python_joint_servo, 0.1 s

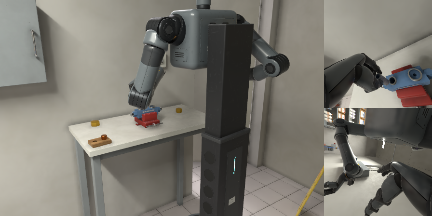R joints -58 13 -2 135 -53 71 20, 277 -130 1229, 83 54 -12, -33 67 67, 96, tips 17 -13 122, 29 106 123, 6 107 125, -18 107 121. L joints 1 23 -45 120 -15 -86 59, 455 101 1023, -1 1 -100, -98 -19 0, 11, tips 16 -34 123, 25 -63 124, 6 -59 124, -13 -42 57. Torso joints 863. Base. Camera -835 923 1420, 76 -59 -29, -62 -79 -1
right.servo_j([-1.017, 0.230, -0.042, 2.364, -0.931, 1.247, 0.352])
right.gripper.move(0.096)
right.move_thumb(0.017, -0.013, 0.122)
right.move_index(0.029, 0.106, 0.123)
right.move_middle(0.006, 0.107, 0.125)
right.move_ring(-0.018, 0.107, 0.121)
left.servo_j([0.023, 0.406, -0.783, 2.102, -0.259, -1.501, 1.036])
left.gripper.move(0.011)
left.move_thumb(0.016, -0.034, 0.123)
left.move_index(0.025, -0.063, 0.124)
left.move_middle(0.006, -0.059, 0.124)
left.move_ring(-0.013, -0.042, 0.057)
torso.move(0.863)
base.move(0.000, 0.000, 0.000)

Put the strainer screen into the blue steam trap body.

right.servo_j([-1.017, 0.230, -0.044, 2.365, -0.932, 1.247, 0.350])
left.servo_j([0.036, 0.385, -0.799, 2.075, -0.269, -1.496, 1.048])
left.gripper.move(0.000)
left.move_thumb(0.020, -0.054, 0.116)
left.move_index(0.024, -0.052, 0.121)
left.move_middle(0.006, -0.051, 0.120)
left.move_ring(-0.013, -0.041, 0.058)
